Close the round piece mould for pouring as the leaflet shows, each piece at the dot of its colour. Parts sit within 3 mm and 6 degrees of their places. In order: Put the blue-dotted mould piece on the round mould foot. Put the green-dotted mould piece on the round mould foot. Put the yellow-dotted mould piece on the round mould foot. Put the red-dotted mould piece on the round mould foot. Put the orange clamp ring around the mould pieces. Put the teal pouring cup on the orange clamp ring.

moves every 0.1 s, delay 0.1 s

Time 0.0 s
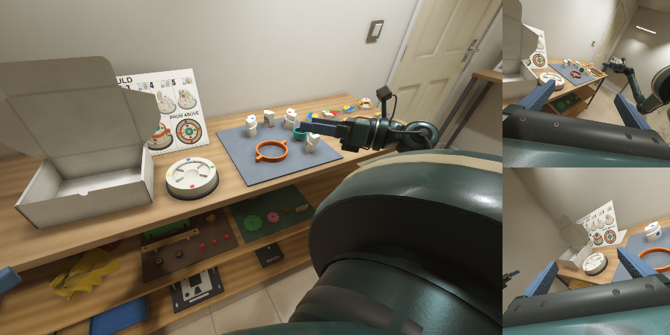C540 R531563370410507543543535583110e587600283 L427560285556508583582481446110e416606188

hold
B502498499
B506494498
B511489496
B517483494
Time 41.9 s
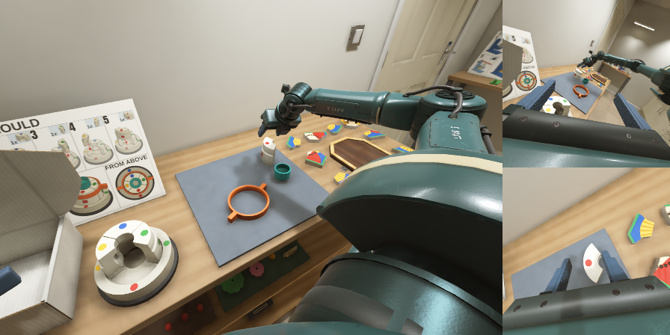C540 R514600419471580552594512532057e582544338 L427560285556508583582481446110e416606188

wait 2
R501504500
R501508500500500500497
R501514500
R501518500
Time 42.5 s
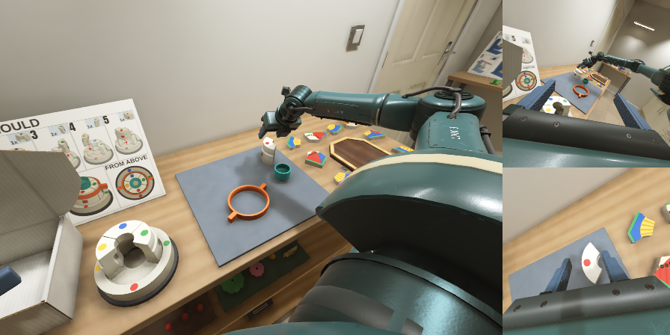C540 R514603419472580552594512532057e582544338 L427560285556508583582481446110e416606188

R501518500
R500516500
R500511500500500500494
R500508500500500500491
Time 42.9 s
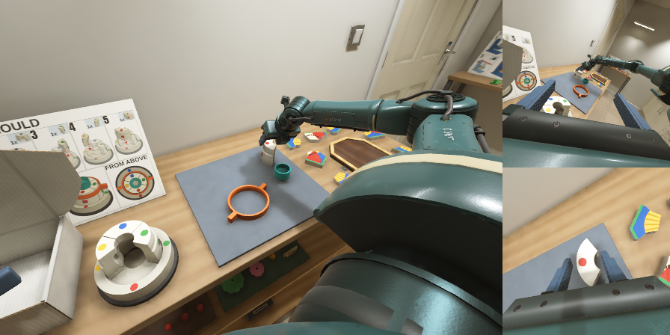C540 R514610419471580552594512532049e581545338 L427560285556508583582481446110e416606188

R500505500
R500503500
R500501500
hold
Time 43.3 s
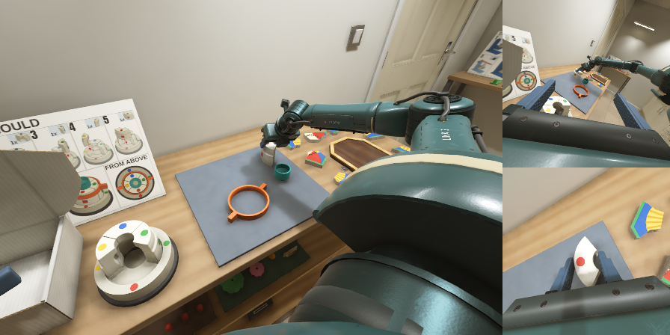C540 R515612419471580552594512532045e580546339 L427560285556508583582481446110e416606188

R500500500500500500492
hold
R500501500500500500492
hold
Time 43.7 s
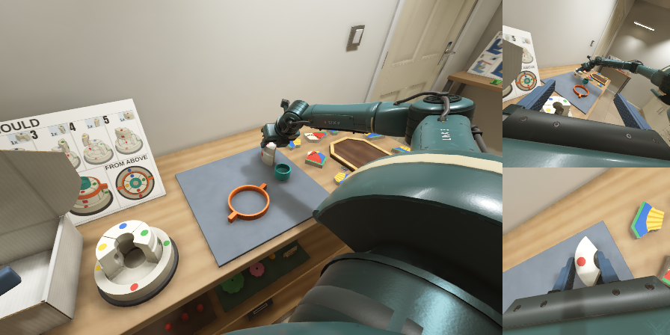C540 R514612419471580552594512532038e580546339 L427560285556508583582481446110e416606188

R501501500500500500492
hold
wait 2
R501497500
R500491499500499499500
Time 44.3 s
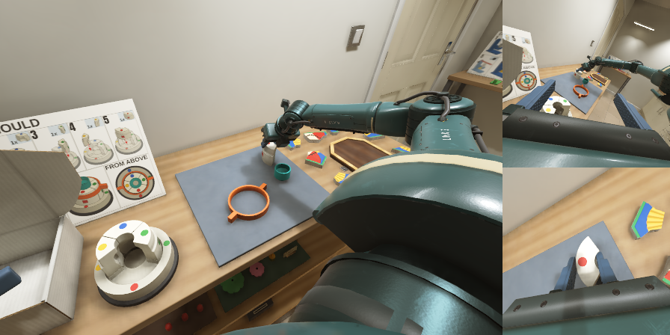C540 R514612419471580552594513532036e580546339 L427560285556508583582481446110e416606188

R497475498500498500500
R493461493500497500500
R486452482500492500500
R477450469500486500500
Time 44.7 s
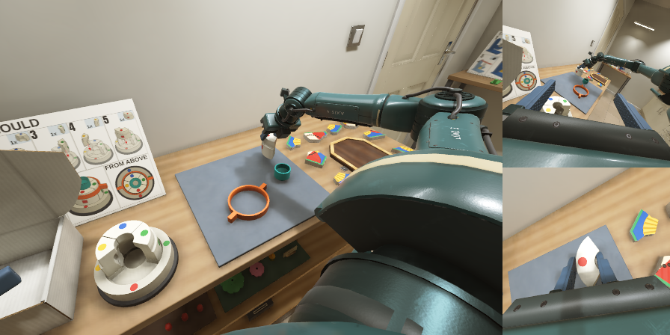C540 R513600416470581551593512536036e582544338 L427560285556508583582481446110e416606188

R468457457501481501500
R461465449501477501500
R459479445500476500500
R458490444500475500500
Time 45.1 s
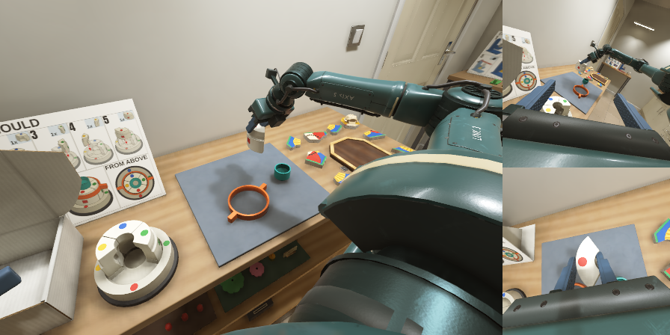C540 R499584398456580541578512561036e586541335 L427560285556508583582481446110e416606188

R458497443500475500500
R458499443500475501500
R459500443499475501500e487500510 Le500499500
R459500442499475500500e482500513
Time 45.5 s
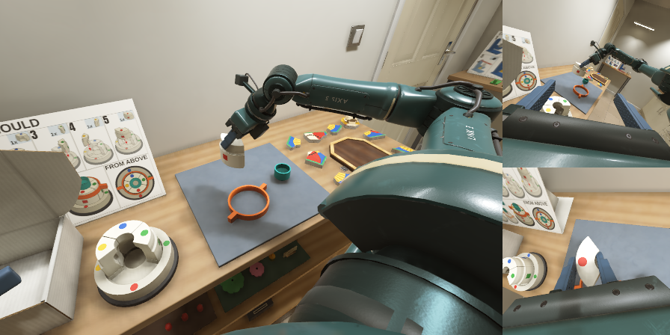C540 R482583373445580522551512585036e584542336 L427560285556508583582481446110e416606188

R460499443500475500500e478500516
R461500442500475500500e473504516
R461499443500475501500e468505517
R463500444500476501500e463504517
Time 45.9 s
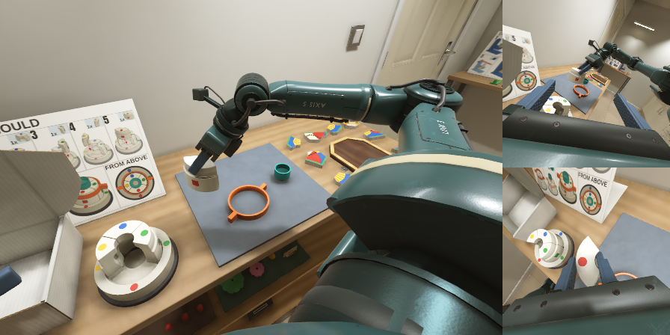C540 R465583349441581501517512598036e574542343 L427560285556508583582481446110e416606188

R463499444500476500500
R463499444500476500500
R463499445499476501500
R467499448499477501500
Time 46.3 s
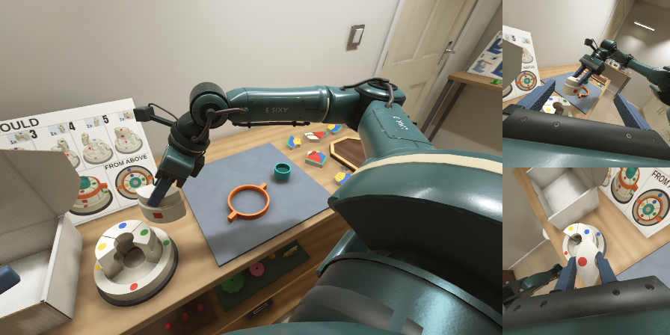C540 R449582324445581479481512597036e556544350 L427560285556508583582481446110e416606188

R472500456500481500500
R478502465500485500500
R486502478500490501500
R493501488500495501500
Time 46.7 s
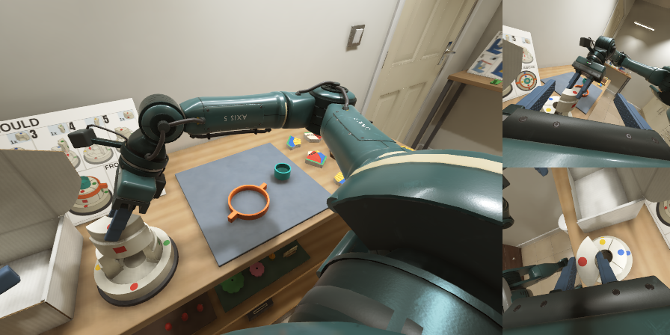C540 R438583307452580465456512589036e536546352 L427560285556508583582481446110e416606188

hold
hold
hold
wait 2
R500505500500498500500
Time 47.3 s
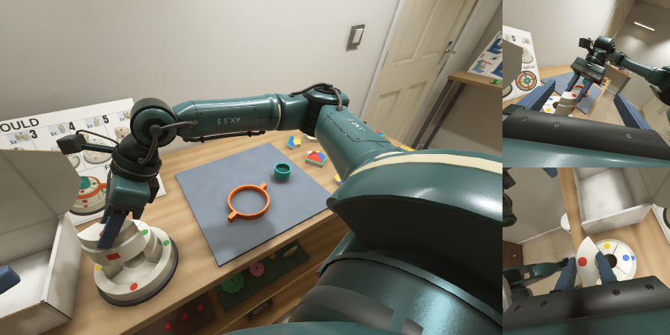C540 R437583305452580464454512588036e533547352 L427560285556508583582481446110e416606188

R499511500500497499500
R499519500500497499500
R499525501500497500500
R500528501e500510498
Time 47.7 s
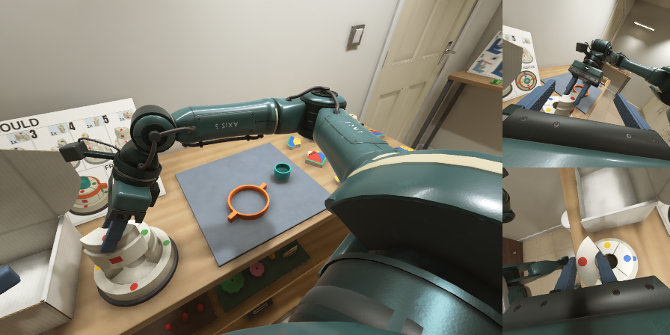C540 R437588305454581463451512586036e532549351 L427560285556508583582481446110e416606188

R500527500e499508498
R500522501500500500500
R500517502
R500512503
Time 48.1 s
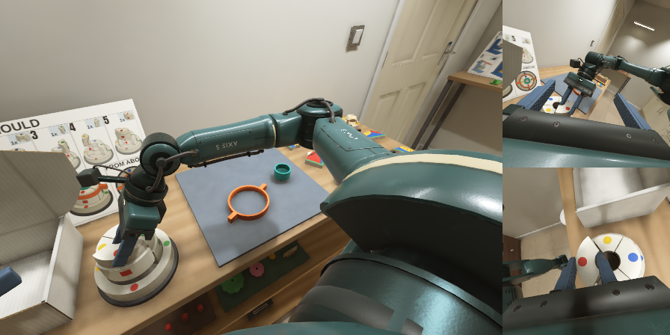C540 R437600305455581462449512585036e533554351 L427560285556508583582481446110e416606188

R500509501
R499506501
R499505501
R500503500
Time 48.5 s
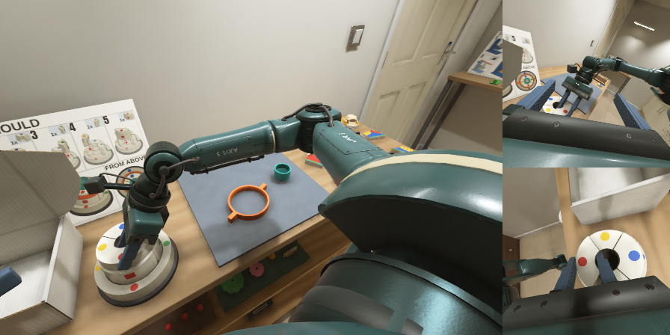C540 R437604306455581462449512585036e533556350 L427560285556508583582481446110e416606188

R501502500
hold
hold
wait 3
R500501500500500500514
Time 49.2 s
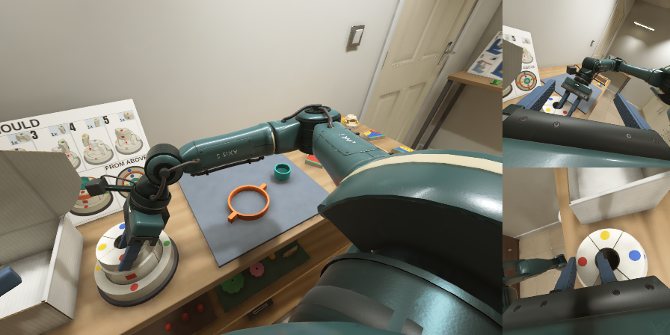C540 R437605306455581462450512585036e533556350 L427560285556508583582481446110e416606188

hold
hold
hold
R499498500
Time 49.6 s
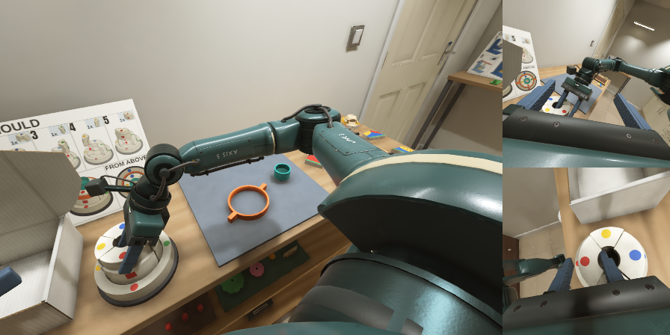C540 R437605306455581462450512585050e533556350 L427560285556508583582481446110e416606188

R500492500
R500484500500501500500
R501477502500503500500
R504478505500508500500
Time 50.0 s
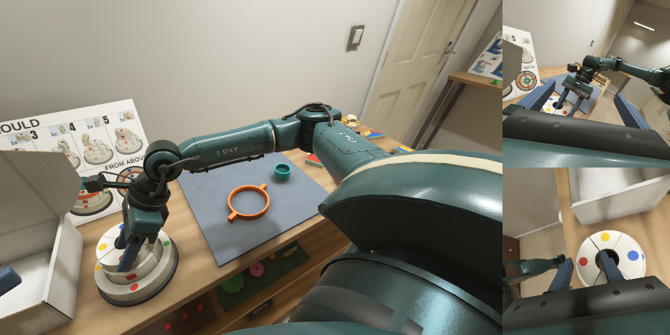C540 R437602306455581462450513586050e533555350 L427560285556508583582481446110e416606188

R509486509501516500500
R513494515501525499496
R516499519501532499500
R519501521502536499492
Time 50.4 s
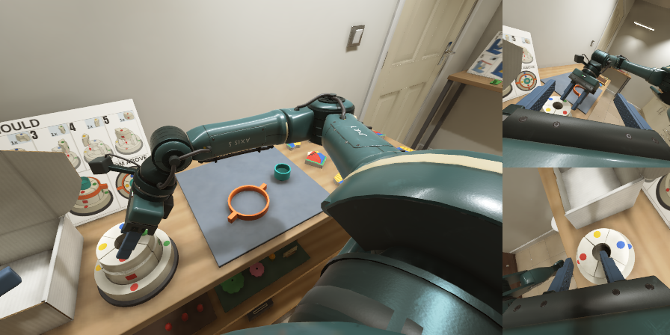C540 R440596310448581474471512595048e539551351 L427560285556508583582481446110e416606188

R521501522501537498500
R522501523501538498497
R522500522501538498500e503499500
R523500522501539498500e498499501
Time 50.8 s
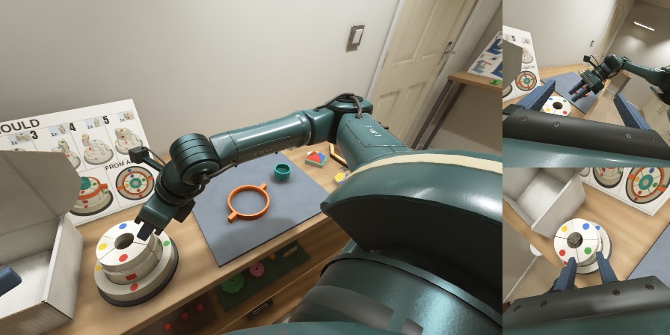C540 R449596320444583506524509597037e546551351 L427560285556508583582481446110e416606188

R523500522501538498500e493501501
R524501521500538497500e489503501
R525501520500538497500e487503501
R526501519499538497500e488502501
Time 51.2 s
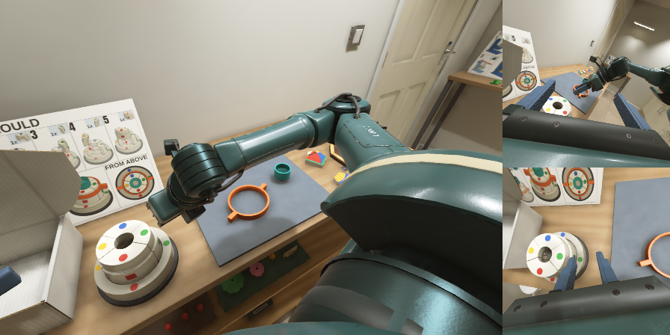C540 R459596329458584536572507569037e544551351 L427560285556508583582481446110e416606188

R527501519499538497500
R527501518499538497500e490499501
R527501517499538497500e491488502
R526503516499538498500e493478503
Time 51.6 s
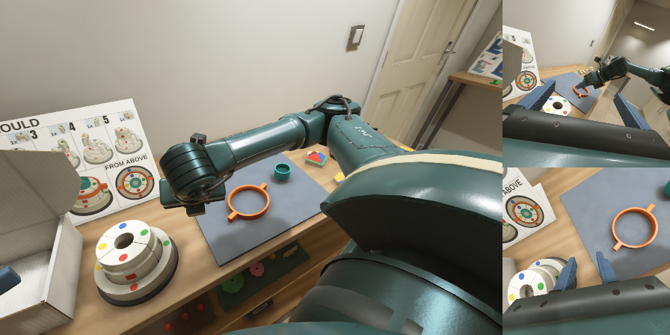C540 R470596337486585551598504519037e540552351 L427560285556508583582481446110e416606188

R526507515498538498500e495477502
R525516514498536498500e497484501
R522528512498532499500e499496500
R517534509498525499500e500505500
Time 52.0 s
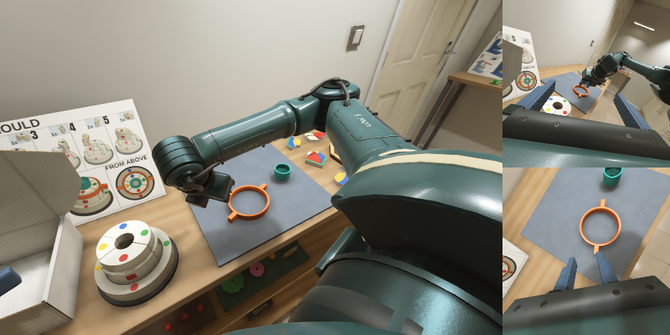C540 R481600344517586548594502465037e538544352 L427561285556508583582481446110e416606188

R512531506499517499500
R506523503500509500500
R502514501500504500500
R500506500
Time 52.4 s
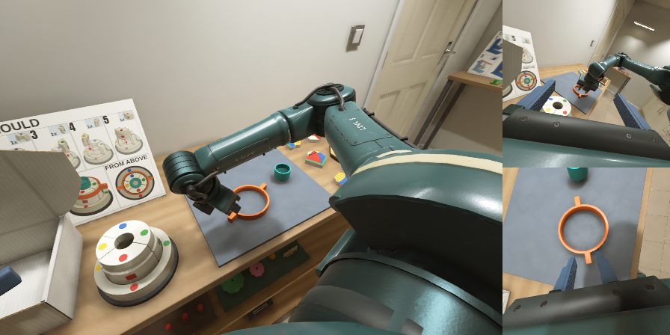C540 R487612347530586541580500440037e538547352 L427560285556508583582481446110e416606188

R500502500
hold
hold
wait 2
R500503500
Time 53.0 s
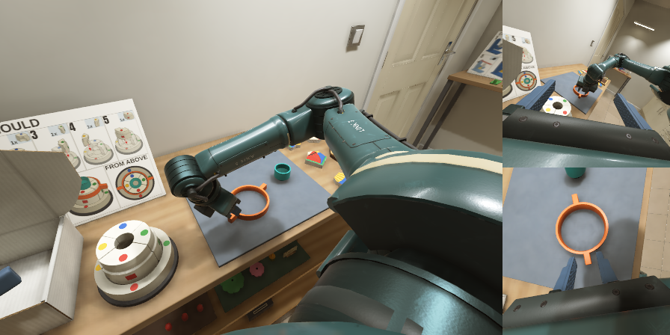C540 R487614347530586540580500440037e538548352 L427560285556508583582481446110e416606188

R500507500500500501495
R500513500
R500517500500500500495
R500517500
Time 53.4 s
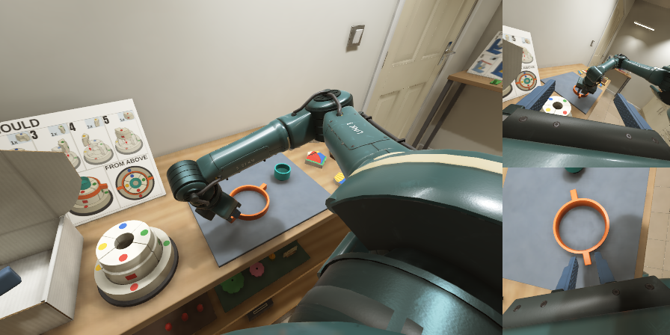C540 R487618347530587540580501440029e538549352 L427560285556508583582481446110e416606188

R500515500500500500497
R500511500
R500508500500500500496
R500505500
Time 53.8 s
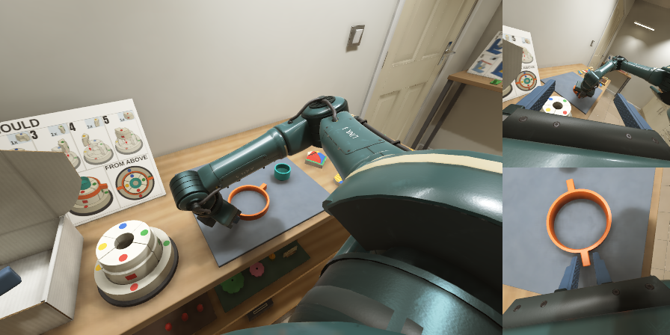C540 R487624347530587540580500440022e537552351 L427560285556508583582481446110e416606188

R500503500
hold
hold
R500500500500500500478
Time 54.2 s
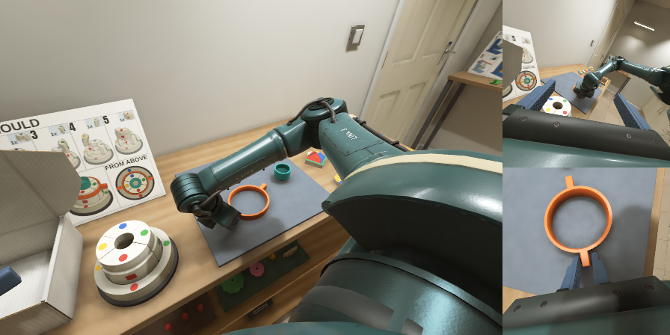C540 R487625347530587540580500440022e536553351 L427560285556508583582481446110e416606188

hold
hold
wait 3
R500496500
R500490500500499500500
